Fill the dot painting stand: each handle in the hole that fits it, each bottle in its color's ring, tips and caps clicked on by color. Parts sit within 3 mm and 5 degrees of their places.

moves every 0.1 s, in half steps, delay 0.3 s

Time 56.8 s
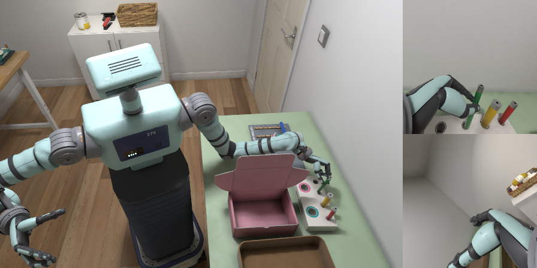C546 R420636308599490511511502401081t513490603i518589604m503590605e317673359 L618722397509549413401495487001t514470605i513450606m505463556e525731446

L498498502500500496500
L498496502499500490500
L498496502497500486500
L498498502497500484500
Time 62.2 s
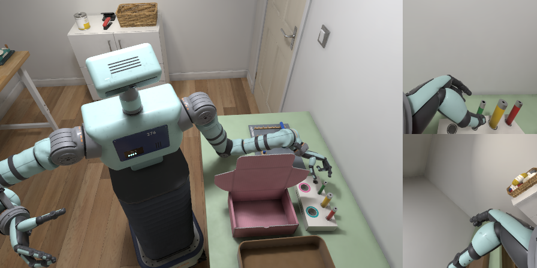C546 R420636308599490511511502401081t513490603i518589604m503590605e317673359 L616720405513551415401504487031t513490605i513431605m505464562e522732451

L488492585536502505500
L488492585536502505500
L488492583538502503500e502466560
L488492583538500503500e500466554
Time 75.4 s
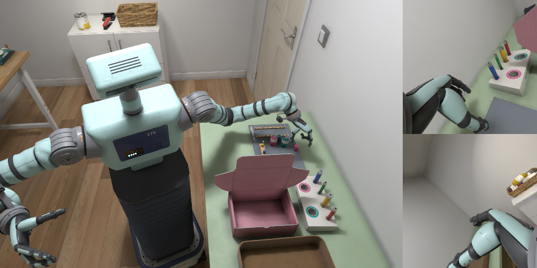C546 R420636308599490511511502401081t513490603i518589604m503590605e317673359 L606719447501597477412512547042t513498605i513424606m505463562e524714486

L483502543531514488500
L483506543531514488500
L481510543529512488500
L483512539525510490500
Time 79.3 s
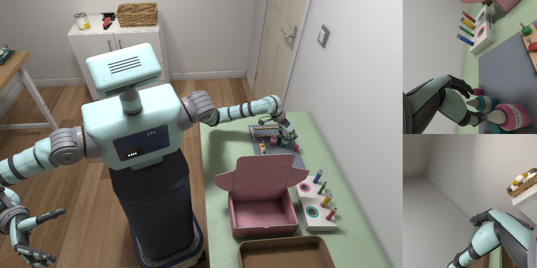C546 R420636308599490511511502401081t513490603i518589604m503590605e317673359 L598734469521595523426500567040t513487605i520435605m505434605e508719488

L500512502
L498506500
hold
L500498500
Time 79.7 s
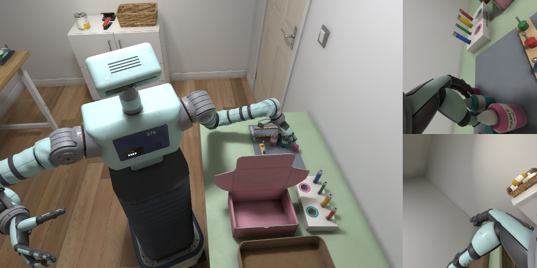C546 R420636308599490511511502401081t513490603i518589604m503590605e317673359 L598737469521595523426500567041t513487605i520434605m505434605e507721486

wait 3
Lt500495500i500505500m500505500
hold
Lt500495500i500505500m500505500
Lt500495500i500506500m500505500
Lt500496500i500506500m500505500
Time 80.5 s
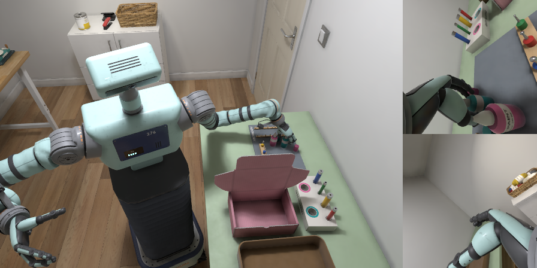C546 R420636308599490511511502401081t513490603i518589604m503590605e317673359 L598738469521595523426500567040t513487605i520434605m505435605e506721486

Lt500496500i500506500m500505500
Lt500498499i500502499m500501499
Lt500492498i499503499m500502499
Lt501486497i499505499m500504498
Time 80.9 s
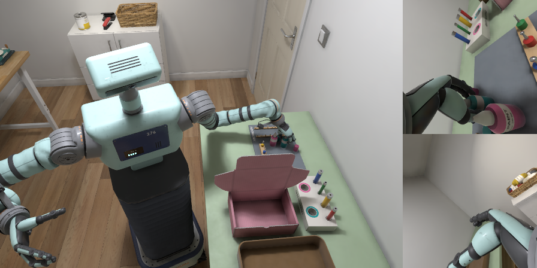C546 R420636308599490511511502401081t513490603i518589604m503590605e317673359 L598738469521595523426500567028t513482605i520441606m505441606e506721486

Lt501485497i499506499m500506498
L500494502t501486497i499508498m500507498
L500488502
L500478500
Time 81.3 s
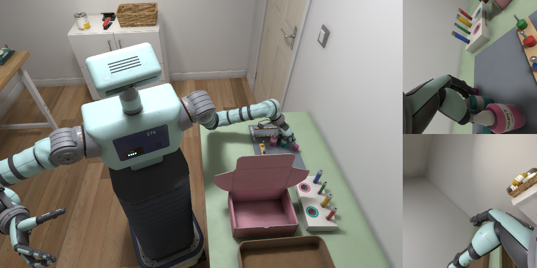C546 R420636308599490511511502401081t513490603i518589604m503590605e317673359 L598738469521595523426500567026t513480604i520442606m505441605e506721486

L500468500
L500464500
L500466500e511490511
L500476502
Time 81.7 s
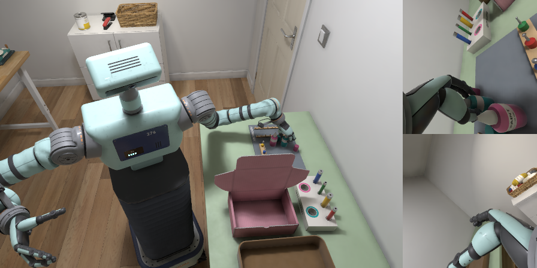C546 R420636308599490511511502401081t513490603i518589604m503590605e317673359 L598735469521595523426500567025t513480604i520442605m505442605e508719488

hold
hold
hold
hold
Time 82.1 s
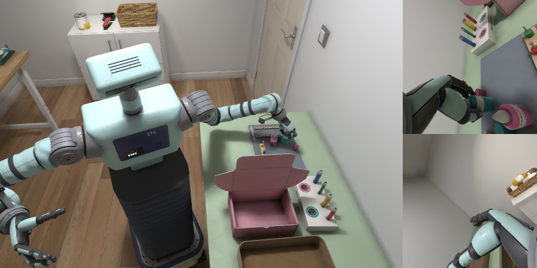C546 R420636308599490511511502401081t513490603i518589604m503590605e317673359 L598729469521595523426500567025t513480604i520442605m505442605e509718490

L498482498500510500500
L501464492500520500500
L503456486498528500500
L505454482498534500500
L508458476500536500500e535468515
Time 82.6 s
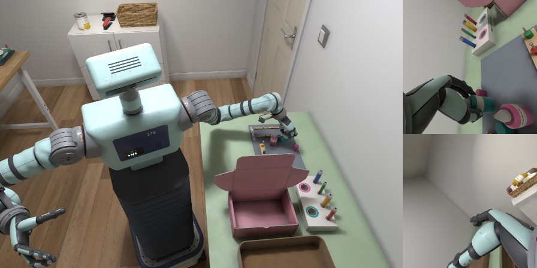C546 R420636308599490511511502401081t513490603i518589604m503590605e317673359 L598728468521595523428500570025t513480604i520442605m505442605e510716491

L510464469500536502500e540472507
L515470461500536502500e544474501
L519476457500534500500
L522480451500534500500
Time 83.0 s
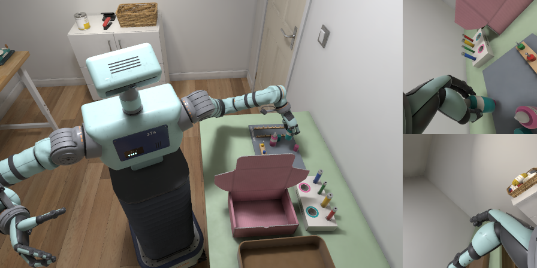C546 R420636308599490511511502401081t513490603i518589604m503590605e317673359 L599719464526595517447500585025t513480604i520442605m505442605e516709496

L524484448500536500500
L524484444498536500500
L523482437498536500500e556484470
L523478431500536500500e559482464
